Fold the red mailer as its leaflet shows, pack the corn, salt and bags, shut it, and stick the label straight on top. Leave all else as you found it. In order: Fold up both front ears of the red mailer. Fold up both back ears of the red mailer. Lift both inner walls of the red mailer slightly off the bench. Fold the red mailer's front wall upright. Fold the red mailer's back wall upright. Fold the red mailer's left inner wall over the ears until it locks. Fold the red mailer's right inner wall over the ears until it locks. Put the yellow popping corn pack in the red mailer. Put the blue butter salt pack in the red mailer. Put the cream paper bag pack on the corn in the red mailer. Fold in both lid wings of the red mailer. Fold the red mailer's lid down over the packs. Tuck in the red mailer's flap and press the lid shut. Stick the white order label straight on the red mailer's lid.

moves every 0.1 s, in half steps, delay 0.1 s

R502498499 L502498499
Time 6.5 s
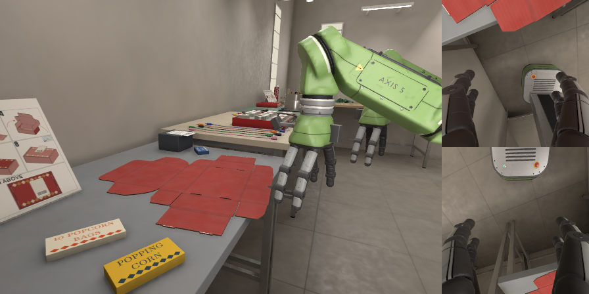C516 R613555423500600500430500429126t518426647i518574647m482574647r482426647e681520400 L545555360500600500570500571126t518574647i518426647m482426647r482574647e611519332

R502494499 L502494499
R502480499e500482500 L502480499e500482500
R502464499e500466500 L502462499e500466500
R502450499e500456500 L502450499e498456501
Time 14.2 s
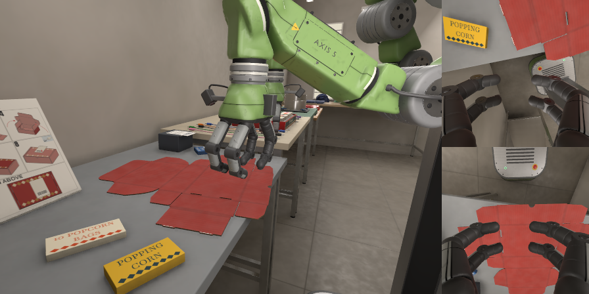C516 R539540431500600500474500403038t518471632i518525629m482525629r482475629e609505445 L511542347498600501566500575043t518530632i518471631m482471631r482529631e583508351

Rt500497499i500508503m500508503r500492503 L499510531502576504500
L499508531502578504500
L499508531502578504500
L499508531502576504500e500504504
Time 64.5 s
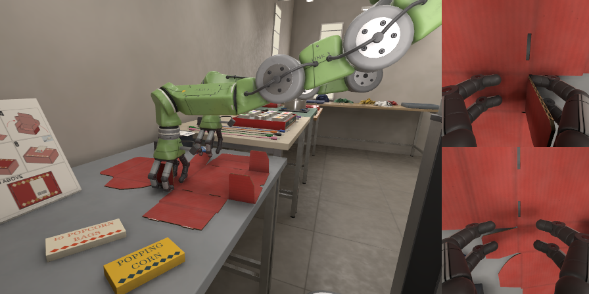C516 R492568468495599488466487407057t518464636i518538636m482537635r482463635e570504459 L465580416500600501465501406041t518529631i518472630m482472630r482529630e534502382

R515520544485500487500 Li500496504
R507530525486500482500 Lm500496503
R502532510490500487500 Lr500499500
R500528500494502496500 Li500495504
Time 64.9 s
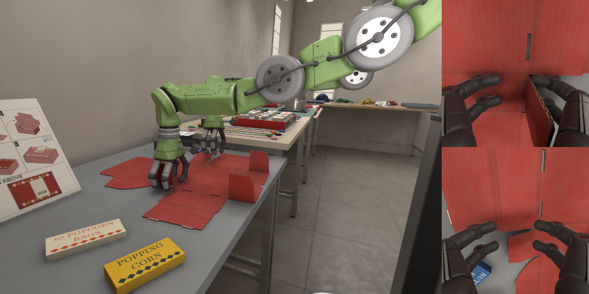C516 R496572478503597477465480408055t518465635i518536636m482536635r482464635e566501467 L465579416500600501465501406042t518529631i518472630m482472630r482530631e534502382

R499518492 Lt500499500
R496508486500500500500
R491500475 Lm500495503
R489498465t500501499i500497497m500497497r500502497
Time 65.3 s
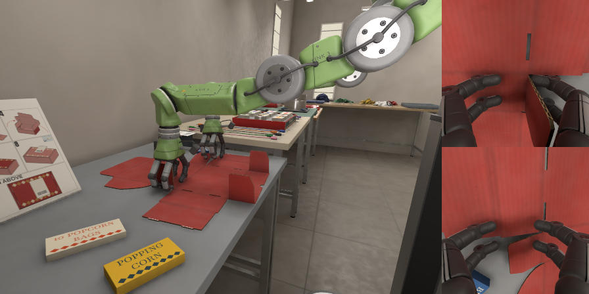C516 R495576477505597474464478409055t518465635i518536636m482536635r482465635e564501468 L465579416500600501465501406041t518529631i518472630m482472630r482529631e534502382

R490486467498500501500t500503499i500497499m500497499r500503499e498500486 Li500495504
R492472473496500502500t500506500i500490498m500490498r500510498e500498491
R490464474495500502500t500502497i500497497m500496497r500504497 Li500495504
R491466471492502501500t500502496i500498497r500498500 Li500494504
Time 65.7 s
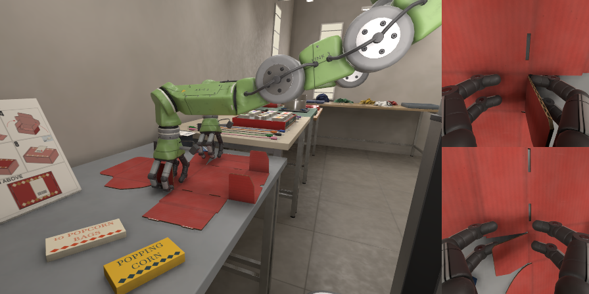C516 R493573470504596473464477410048t518468634i518532634m482532634r482468634e563501465 L465579415500600501465501406041t518529631i518471630m482471630r482529631e534502382

R488472464490502502500m500500498
R486478458491500504500t500502498i500498499m500498499
R482488455493500503500t500502500m500498500
R482500454495502502500t500503500
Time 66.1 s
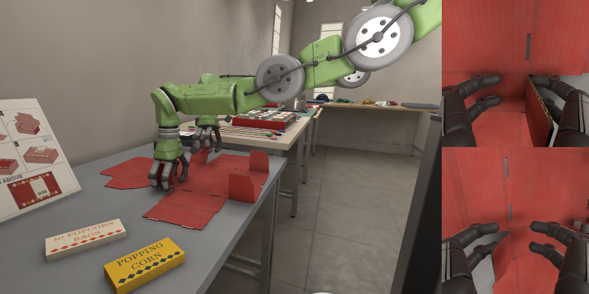C516 R491567463502595468464471411043t518470630i518529631m482529631r482465634e563499463 L465579415500600501465501406041t518529631i518471630m482471630r482529631e534502382

R485512456494502501500t500504500i500497499m500497499r500506499
R487520462490502502500t500507498i500491497m500491497r500512497
R489524470489500505500t500508497i500488495m500488495r500515496
R492526477489500505500t500503499i500495498m500495498r500507499 Lm500495504
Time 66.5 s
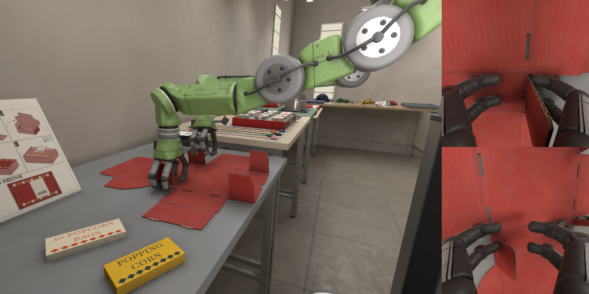C516 R487568454501593463463466414034t518474630i518525630m482524630r482468633e561499460 L465579415500600501465501406042t518529631i518471630m482471630r482529631e534502382

R495526485t500496502i500507503m500507503r500500499
R498528490500500500500i500509504m500510504r500496500
R498520495m500507503 Li500494504m500495503
R499510498r500496500
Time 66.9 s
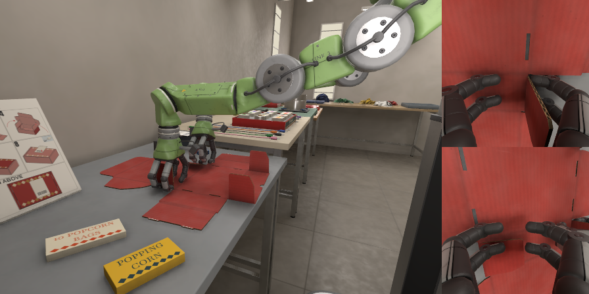C516 R486574450499591459464461415033t518475630i518524630m482524630r482475630e560501460 L465579415500600501465501406042t518529631i518471630m482471631r482529631e534502382

Ri500501500
R500500500t500499500i500501500m500501500r500496501
R500480500t500498500i500502500m500502500r500494502
R501460502i500502500
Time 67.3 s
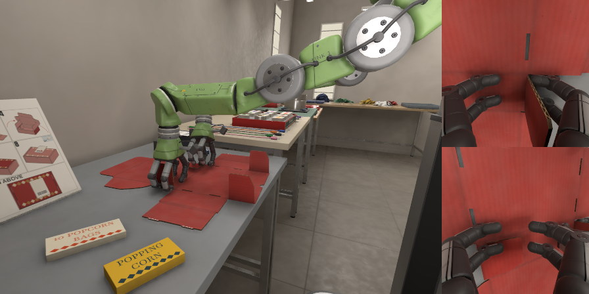C516 R486574449499591459464462415038t518473631i518527631m482527631r482472630e560501460 L465579415500600501465501406042t518529631i518471631m482471631r482529631e534502382

R504452509507500497500r500496501
R508458518515498493500 L505512498
R512472532522496490500r500499500 L504496498
R519484542527496492500r500502500 L508480494497496499500i500494504
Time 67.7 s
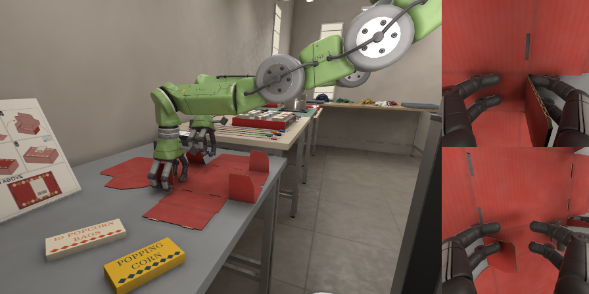C516 R487566452501593464464467413041t518471631i518529631m482528631r482468631e561498459 L465579415500600501465501406042t518529631i518471631m482471631r482529631e534502382

R528492542528498503500r500503500 L532470475502498499500m500497501e537552475
R539494539526498515500 L561468451508500499500i500502498m500503498e562580453
R560498546520498515500 L567468424509500496500i500505497
R580502561512500508500 L545464399509500496500i500505497m500504498
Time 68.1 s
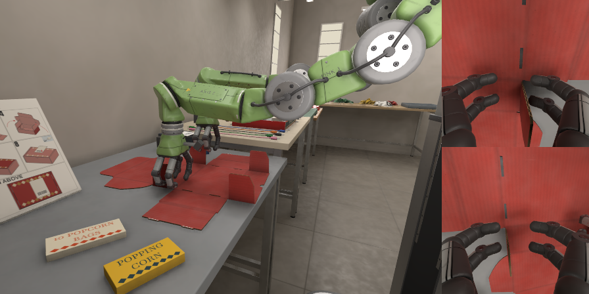C516 R491565462499599483466484407041t518471631i518529631m482529631r482470631e569501457 L471575411501600503466504406047t518529631i518466634m482467633r482529631e542512376

R591516576507500501500e570542515 L522470383506500495500i500503498
R588520584505500498500 L509480378505500496500
R583526592 L498494378503500497500
R574528598 L491512377
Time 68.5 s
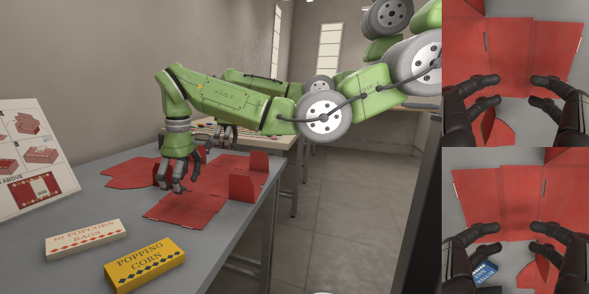C516 R509566477496599490466489406041t518471631i518529631m482529631r482470631e585509459 L478568388502600509466509406042t518529631i518471631m482471631r482529631e550518363

R556522578 L492518403
R528510538 L499510452
hold
R500500500 L502498499
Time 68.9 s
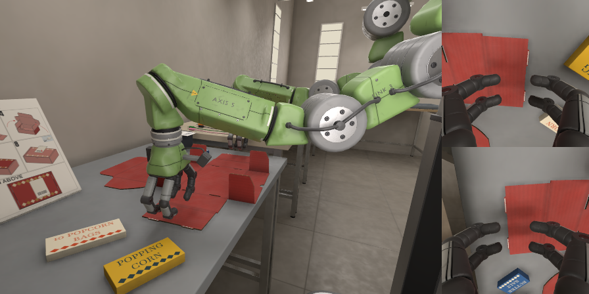C516 R520571492496599490466489406041t518471631i518529631m482529631r482470631e591512463 L476571369504599510466511406042t518529631i518471631m482471631r482529631e550520356

L502500499500500500500
hold
R504510500i500499499m500499499r500501499 L501510497t500499500i500501500m500501500r500499500
R506532504t500504498i500493497m500493497r500508497 L499530492t500496498i500507497m500508497r500493497
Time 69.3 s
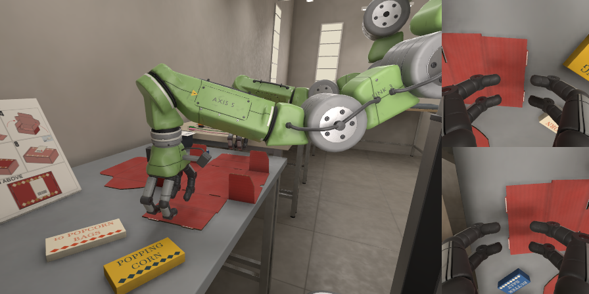C516 R520571493497599490466490406041t518471631i518529631m482529631r482470631e591512463 L476571369504599510466511406042t518529631i518471631m482471631r482529631e550520356

R506542504t500502500i500498500m500497500r500503500 L497540493t500498500i500502500m500503500r500498500
R503538501t500503499i500495499m500495499r500505499 L498536496t500498499i500504499m500505498r500496499
R500524496t500508498i500488496m500488496r500512496 L502524504t500493498i500511496m500511496r500489496
R497510488t500499500i500499500m500499500r500501500 L507510510t500501500i500501500m500501500r500499500
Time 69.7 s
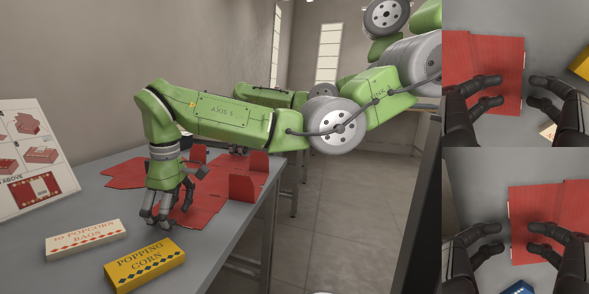C516 R521578493497599490466490406035t518474630i518525630m482524630r482475630e591514463 L475578367504599510466511406036t518526630i518474630m482475630r482525630e550521355

R497502484t500499501i500503502m500504502r500497502 L509502516t500496499i500507498m500506498r500493498
R498498486m500507503 L508498514t500503502i500495503m500494503r500506503
R500500489 L507498510r500505502
R499502492t500500501 L503500507r500505502
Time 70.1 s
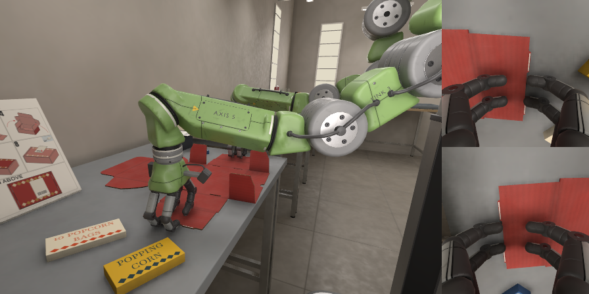C516 R520579491497599490466490406032t518475630i518523630m482524630r482475630e591515462 L476580370504599510467510406026t518523629i518480628m482481628r482522629e551522356

R499498494498500501500 L502496504502502499500r500503501
R500492496495500502500t501501501 L503490501505500498500r500502501
R500482496491500504500t501502500 L503480501509500496500i500499500
R499468494487500506500 L504468505512500497500t500498499r500499500
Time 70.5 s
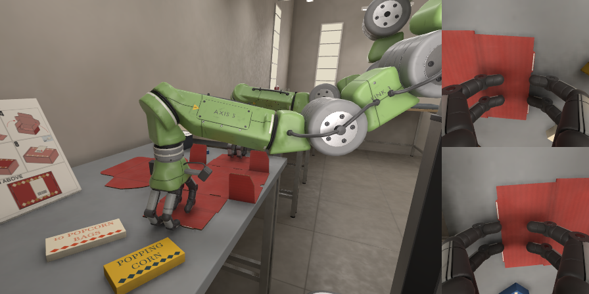C516 R520579490496599489466488407035t518473632i518524631m482525631r482474631e591515462 L477579371504599511466512407035t518527632i518476630m482476631r482527631e551522356

R499458487485500505500t500503499r500502499 L507458510515500495500t500496498r500498499
R496452480483500505500t500504498 L510452517517500495500r500497499
R492454473483500505500t500506497r500504498 L511454526516500493500t500494498r500495499
R491460469486500504500r500505498 L512460532513500494500t500493498r500495499
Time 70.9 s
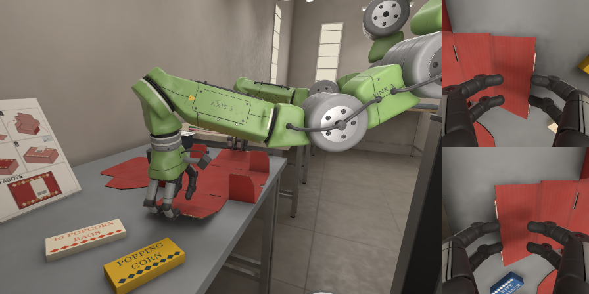C516 R519571488492598480467478408037t519471632i518524631m482525631r482472632e592511464 L477570372507597521467522408038t518529632i518475630m482475631r482528631e549519354

R493478475490500502500t500504498i500503500m500503500r500502499 L509478525509500496500t500495498i500498500m500497500r500497499
R499502492 L504502509
R504520505500500500500t500500499i500504500m500504500r500498500 L499522494499500498500t500500499i500496500m500496500r500502500
R505530511505500498500t499500500r500498501 L497532488494500501500t500501500r500503501
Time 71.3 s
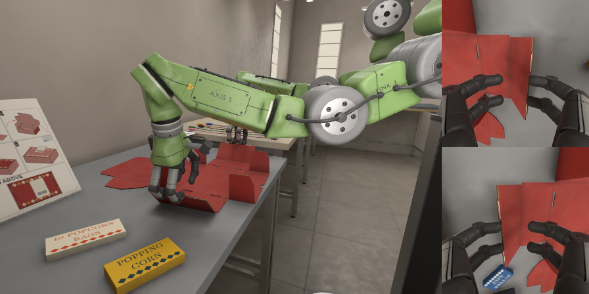C516 R518565485490596474468472410037t519473630i518526631m482527631r482474629e591509464 L478565376509596527467528410036t518526630i518474631m482474631r482525629e549516355

R506536513511500495500r500498501 L497536488491500504500i500498500r500503501
R506536513513500494500t499501500r500499501 L497536488489500505500t500499500
R508526514512502497500r500499501 L498526486488500503500r500501501
R510508517510502498500t500502500 L496508482489500505500t500498500
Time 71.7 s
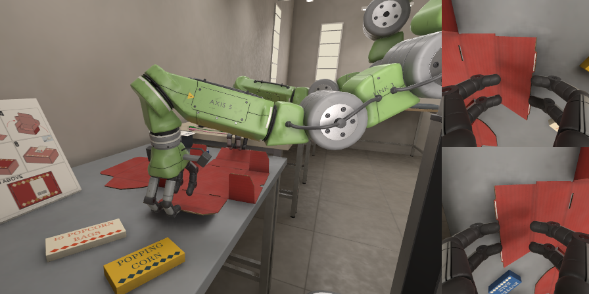C516 R519571488493598480467479408042t518471630i518529631m482529631r482471630e591512464 L477571372507598521467522408042t518529630i518471631m482471631r482529630e549519355

R504478500510500498500t500496503i500505503m500505503r500495503 L515486485491500504500t500500501r500500501
R492442466507500497500t500491508i500511510m500511510r500490510 L554466493491500504500t500501501
R483434442507500497500t500484515i500516515m500515515r500485515e491484491 L586460506493500503500t500496501i500505500m500505500r500495500e570524504
R480454436505500498500t500484513i500513511m500513511r500488511 L602472512
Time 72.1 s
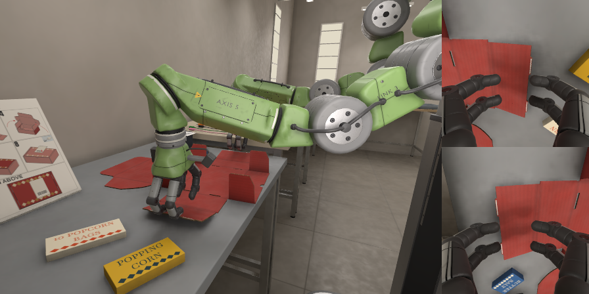C516 R518568487495599487466486407049t518468633i518534635m482534635r482466634e592510462 L481570370505599513466514407041t518528630i518471631m482471631r482530631e554521355

R479478437504500498500i500510506m500510506r500490506e487484480 L606488516497500499500t500496500i500505500m500505500r500495500e546514499
R478490440504500498500 L607496518497500499500t500500499i500503499m500503499r500497499
R475496439504500498500m500503501 L608500522t500495497i500510495m500510495r500489495
R473498433504500498500t501497500 L609500528499500498500t500498500i500504500m500505500r500495500
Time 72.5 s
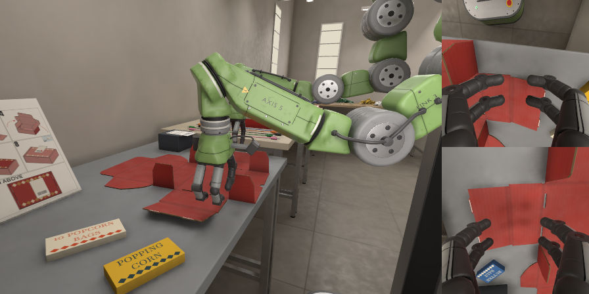C516 R514561474497600491466491406080t518453647i518549646m482549646r482452646e590507457 L503565373503599511466511407032t518524631i518476630m482476631r482524631e573526355

R467500427504498498500 L604498537t500493501i500503501m500504501r500496501
R458504420504498498500 L601498545499500498500t500498502i500502503m500502503r500498503
R444508422508492499500 L583504544494500501500t500498501i500504501m500503501r500496501
R432516430510478498500 L559510535484500503500t500497500
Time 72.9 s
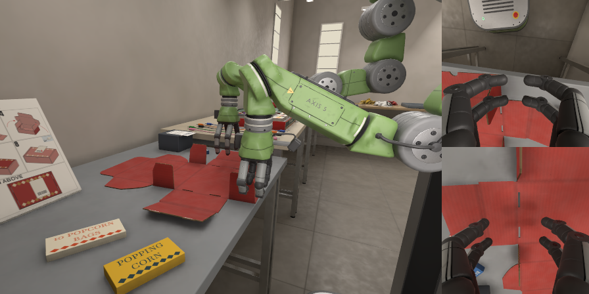C516 R506561459498600494466494406083t519450647i518550646m482550646r482451646e584506452 L525565381502600510466510406021t518518631i518481630m482482630r482518631e593527353

R440516450508474499500 L534510522484500503500t500496498i500506497m500507497r500493497
R470508476 L515506509492500501500t500490494i500515491m500515491r500485491
R496500495501496502500 Lt500500499i500501500m500501500r500499500
L504498500t500501502i500496503m500495503r500505503
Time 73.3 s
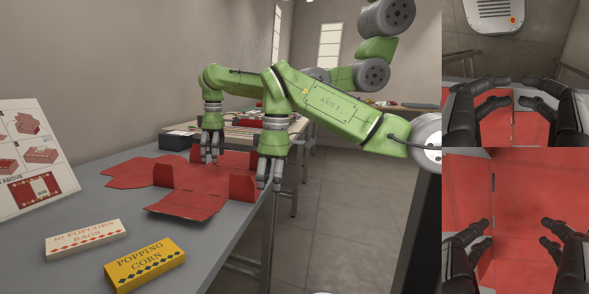C516 R495564448501600500479501402083t519450647i518550646m482550646r482451646e572503447 L532567385500600500466500406008t518514629i518489628m482490628r482510628e598527351

R505498502
Lt500501502
hold
R499502503
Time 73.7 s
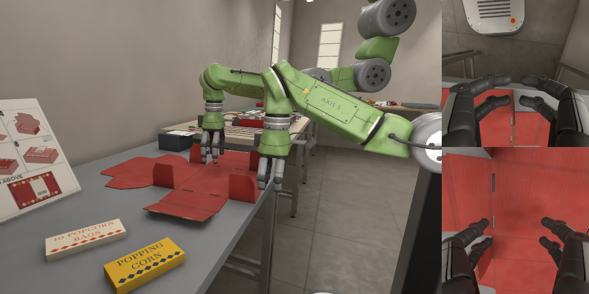C516 R496564448500600500480500402083t519450647i518550646m482550646r482451646e573504447 L533566385500600500466500406013t518515631i518486630m482485630r482514631e598527351

L500500500
hold
hold
R503536501 L502506504
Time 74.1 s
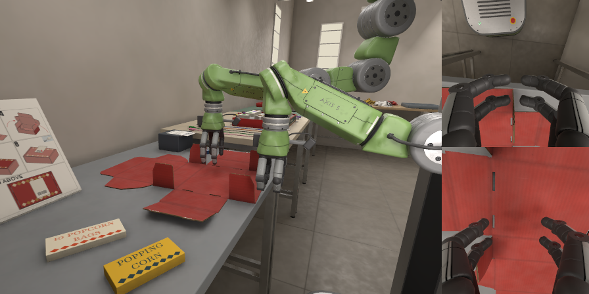C516 R495565448500600500479500402083t519450647i518550646m482550646r482451646e572504447 L533567385500600500466500406013t518515631i518485630m482485631r482515631e598527351

R502570504 L498514505
R504566505 L495516504
R507544501 L494514505t500496500i500503500m500503500r500497500e496500502
R511532500 L484508507t500494500i500505500m500505500r500495500e484498509
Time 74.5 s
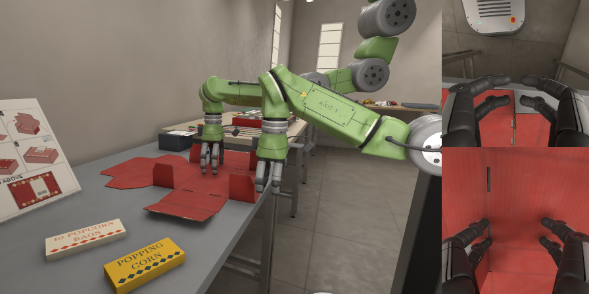C516 R495575449500600500480500402083t519450647i518550646m482550646r482450646e572507448 L532569386500600500466500406013t518515631i518485630m482485631r482515631e597528352

R517540499r500500501 L476504511t500494500m500505500r500495500e475500513
R517542499r500500501 L479502507t500496500i500505500m500505500r500495500e483500510
Rt500501500i500501502m500501501 L487496506t500497500i500505500m500505500r500495500
L483482510t500496500i500505500m500505500r500495500
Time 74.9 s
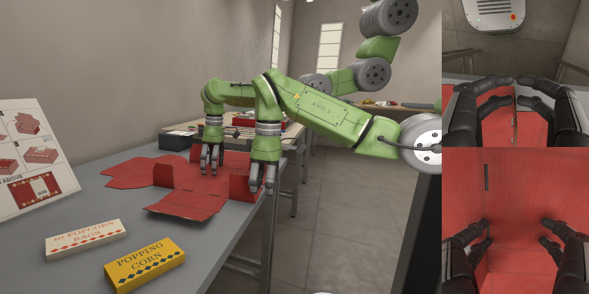C516 R495575449498600500480500402084t519449646i518549645m482549646r482450646e573508448 L528570387500600500466500406002t518508631i518490630m482490631r482510631e593528353

L470466516t500501500i500501500m500501500r500499500
L458460519t500497497i500506496m500507495r500493495
Rr500500502 L451464522t500500498i500502498m500503497r500497497
Rt499502501m500502501 L447474524t500493494i500511492m500512491r500487490
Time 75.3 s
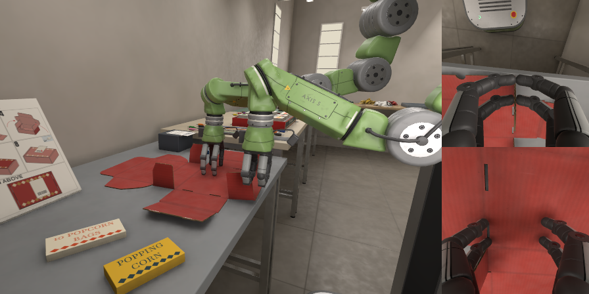C516 R495575449498600500479499402084t519449646i518549646m482549646r482450646e573508448 L523565390500600500466500406000t518507631i518493630m482492631r482508631e588525356

Ri500502503 L443480523499500498500t500496497i500506496m500507495r500492494
L443490523498500495500t500501500i500500499m500502499r500498499
Ri500502502r500500501 L440498522497500493500i500499500r500498499
Rt500502500 L438508523496500491500
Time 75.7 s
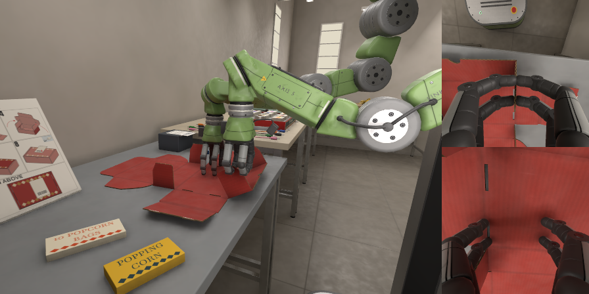C516 R495575449498600500479499402083t518449647i518549647m482550647r482450647e573508448 L512561394502600499466500406000t518507629i518495629m482493630r482507630e576521362

Ri500503502 L447514519497500488500
Rt500502500 L488508503500500500500t500496498i500503501m500506496r500491495
Rm500500499 L534500487503500512500t500494497i500507499m500509494r500489493
Ri500503501 L556492479504500514500t500498499i500502500m500503499r500497498
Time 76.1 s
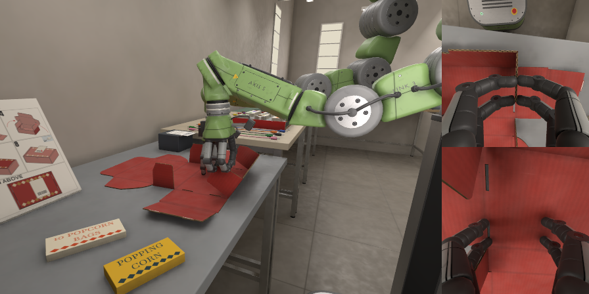C516 R495575449498600500480499402083t518450647i518550647m482551647r482451646e573508448 L504561398508600497466500406000t518508629i518495625m482493630r482509631e566517367

L557490481504500509500t500501500i500499499m500499501r500502501
Rm500499500 L552488494503500507500t500502500i500498499m500498501r500503501
Rt500502500 L546490515504500509500t500503500i500497499m500497500r500503500
L541498543506500513500t500503500i500497500m500497500r500503500
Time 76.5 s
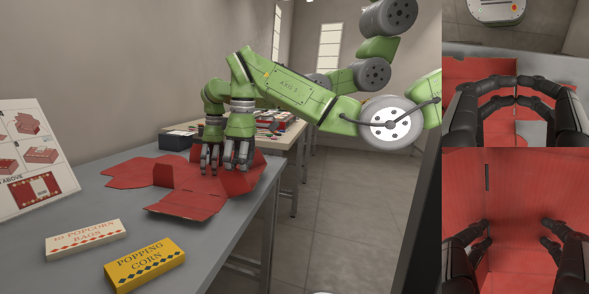C516 R495575449498600500479499402083t518450647i518550646m482551647r482450646e573508448 L515558394499600501466500406000t518509630i518494626m482492630r482510631e580520361

L539504568505500515500t500506500i500493501m500493500r500507500
L545510581505500515500t500511500i500487503m500488500r500511499
L546514578506500513500t500515502i500481504m500483501r500515500
Rr500499502 L530512548506500508500t500514501i500483503m500485500r500514499
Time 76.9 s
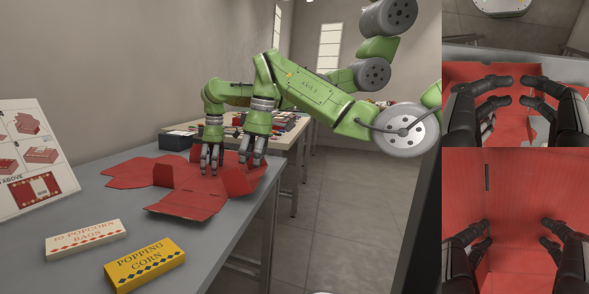C516 R495575449498600500479499402083t518450647i518550646m482550647r482450646e573508448 L524558407487599504466499406012t518516630i518487627m482486630r482516631e587524360

L510506517i500489502m500490500r500509500
hold
Rr500498501
Ri500504502 Li500499500m500499500
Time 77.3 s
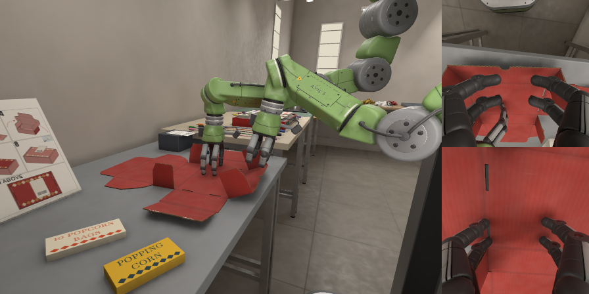C516 R495575449498600500479500402082t518451647i518549646m482550647r482450647e573508448 L528560413483598506467500406042t518530631i518471630m482471631r482529631e589525359

Rt500499500
L496502502
Rt500498500r500499501 L495502502
Le502476499
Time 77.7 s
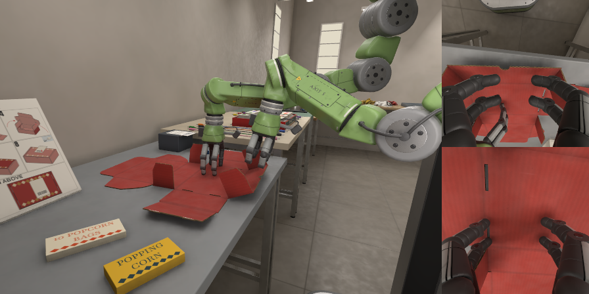C516 R495575449498600500479499402081t518451647i518549647m482550647r482450647e573508448 L528560413483598506466500406043t518530631i518471630m482470631r482529631e589525359

Ri500505502
Rt500498500
Ri500506501 Le502486499
Rt501497500i500506501 Le502486499
Le502486499
L504520498501500508500e517504484
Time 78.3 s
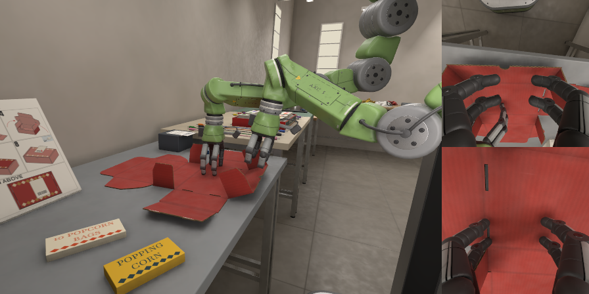C516 R495575449498600500480499402082t518451647i518549647m482550647r482450646e573508448 L528560413484598506466500406043t518530631i518470630m482470631r482529631e589524359

Rt500497499e507512497 L514552496507500521500e549522452
Ri500507501 L517568495510500526500
L511566495509500525500
Rt500501500 L496548500507500515500
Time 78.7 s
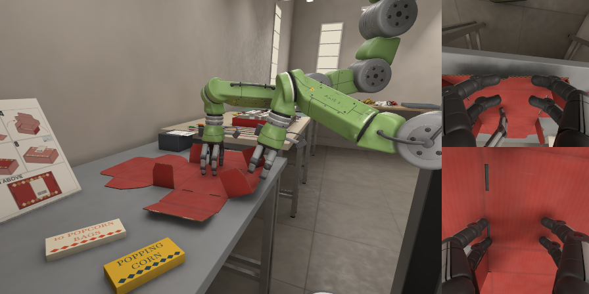C516 R495575449498600500479499402085t519448646i518550647m482550647r482450646e573508448 L530568413472596510467500406043t518530631i518470630m482470631r482529631e597528352

Rt500502501 L483528505503500507500
L474504510498500495500
L471480513494500481500
L463470514491500475500
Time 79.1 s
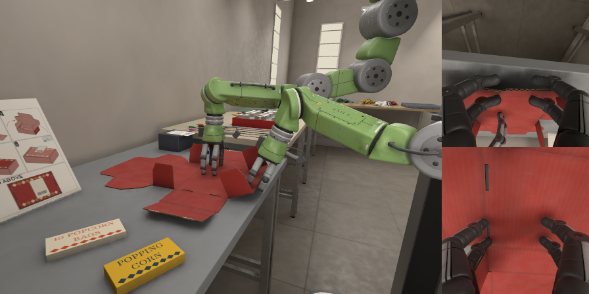C516 R495575449498600500479499402084t519449647i518550647m482550647r482450646e573508448 L527574414469594511467500406043t518530631i518470630m482470631r482529631e595529353

L455476518493500479500
Ri500507501 L449492518494500481500i500499501
L449508518494500481500
Rr500498501 L456520515492498477500
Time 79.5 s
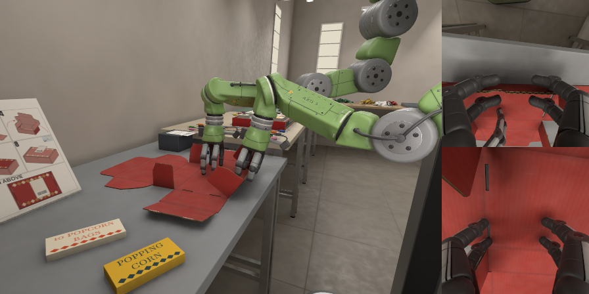C516 R495575449498600500479499402084t519450647i518550646m482550647r482450646e573508448 L520570416482598507467500406044t518530631i518470630m482470631r482529631e586526362

Rt499501500 L470530511490492474500
L481534506490486472500
L490538502490484472500i500501500
L497538499490486478500
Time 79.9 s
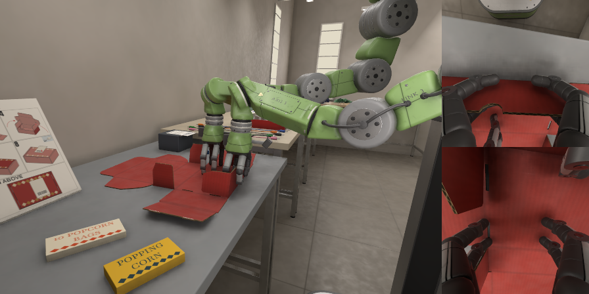C516 R495575449498600500479499402084t518450647i518550646m482550647r482451646e573508448 L514575418499600501471500404045t518530631i518469631m482470631r482529631e574521370

Ri500507501r500497501 L500538496
R513530499 L500532496
R506506499t500501500 L500530496495494494500i500502500
R501474502t501506500i500495500m500495500r500505500
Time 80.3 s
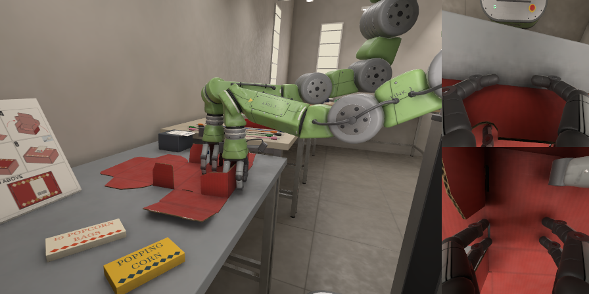C516 R496575449499600500480499402086t518450647i518552647m482550647r482450647e573507448 L514580418506600499475500403045t518530631i518469631m482470628r482530628e570521372

R499438507t501511493i500491499m500489493r500511493 Li500503500m500500504r500501504
R501412513t500511491m500488491r500510494 L504526494495498494500
R503408516500500500500t500507492i500490493m500488486r500510488 Lr500501505
R485428526501502502500t500506491i500488487m500489489r500511488 Li500502499m500500505
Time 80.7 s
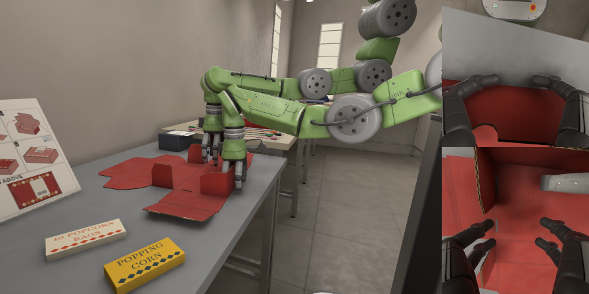C516 R496564450500600500480500402069t519461641i518547646m482539641r482460642e573503448 L514580419506600499476500403044t518530631i518470631m482470628r482530628e570521372

R452464545502508505500t500509492i500487485m500489493r500511490 Lr500502505
R430488560504512509500t500508494i500489490m500490497r500511495 L506528493m500499505r500502505
R424494565503512512500i500489495m500489499r500509499 Lm500499505r500502505
R426496564504512514500t500503499i500490499m500489500r500512500 Lr500502506
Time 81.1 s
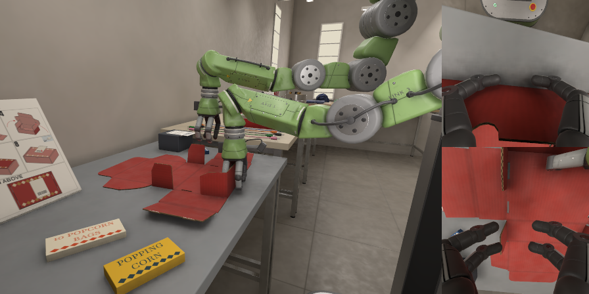C516 R488554459496600502475501403044t518470631i518531632m482526631r482472631e567497452 L514579419506600499477500403042t518530631i518471630m482470629r482530629e570520372

R426496564504512514500t500503500i500488500m500495500r500510500 Lm500499506
R441496548505510511500t500506500i500493500m500495500r500505500 Li500499500
R469498525t500510500i500495500r500503500 Lm500498506r500503506
R490502507t500503499i500495498m500494498r500505498
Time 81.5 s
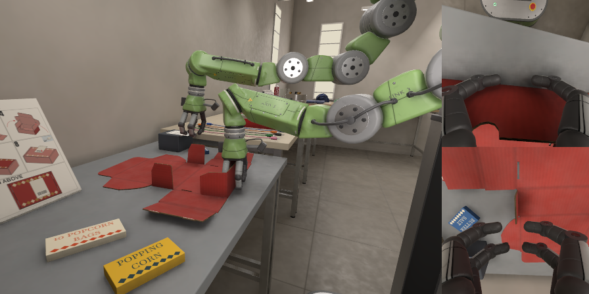C516 R474552471488599505467500406028t518475631i518519631m482517631r482483631e557492457 L514579419506600498477500403042t518530631i518472630m482471630r482530630e570520372

Rt500509495i500483491m500483491r500518491 Li500498501
Rt500502500i500498500m500500501r500501500
Rt500504501m500504502r500496502 Lm500497506
R484516503501500502500m500508504 Lr500504506
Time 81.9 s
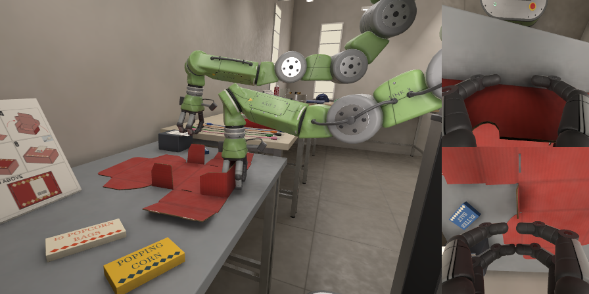C516 R473552472487599505466501406008t518484628i518508626m482507627r482493626e556492457 L514579419505600498477500403043t518530631i518471631m482471630r482529630e570520372

R456540509500498504500 Li500498500
R443556510501498506500
R452558510502498505500 Lm500496505
R472556506
